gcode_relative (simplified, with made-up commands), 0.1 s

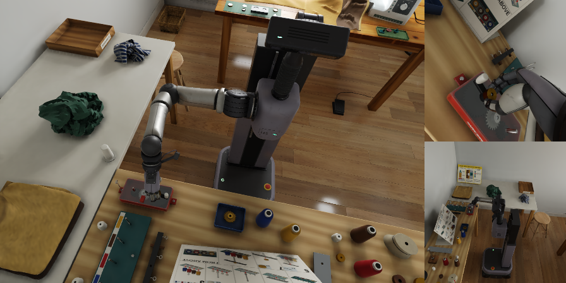R 433 -406 831, -1 0 -100, 99 11 -1, 17, tips 11 26 103, 20 55 105, 5 55 104, -8 34 53. Base. Camera 761 -202 1728, -55 -3 -83, -14 99 6

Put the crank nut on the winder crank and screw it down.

G91 G1 X0.2 Y-0.4 Z0.9 A0.0 B0.1 C-12.1 S1.3
